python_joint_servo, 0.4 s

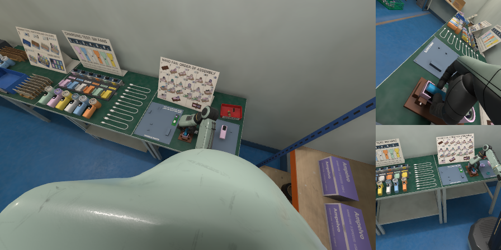R joints -6 7 102 38 -102 -73, 482 165 850, -1 0 -100, 1 100 0, 5, tips 22 38 128, 25 69 131, 8 54 76, -13 51 67. Torso joints 686. Base. Head 19 60. Camera 93 21 1649, 47 16 -87, 32 -95 0
arm.servo_j([-0.100, 0.126, 1.784, 0.658, -1.777, -1.272])
arm.gripper.move(0.005)
arm.move_thumb(0.022, 0.038, 0.128)
arm.move_index(0.025, 0.069, 0.131)
arm.move_middle(0.008, 0.054, 0.076)
arm.move_ring(-0.013, 0.051, 0.067)
torso.move(0.686)
base.move(0.000, 0.000, 0.000)
head.move(0.327, 1.047)

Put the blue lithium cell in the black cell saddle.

arm.servo_j([-0.100, 0.118, 1.752, 0.653, -1.745, -1.296])
arm.gripper.move(0.000)
arm.move_thumb(0.023, 0.045, 0.125)
arm.move_index(0.026, 0.062, 0.127)
head.move(0.324, 1.047)
